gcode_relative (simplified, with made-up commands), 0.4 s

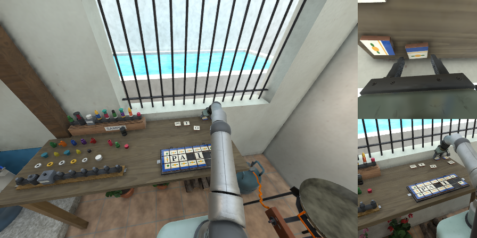R 849 -228 31, 55 9 -83, -15 99 0, 66. Camera 17 138 702, 77 -11 -63, -14 -99 0

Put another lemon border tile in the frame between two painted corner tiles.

G91 G1 X-2.5 Y1.7 Z-7.1
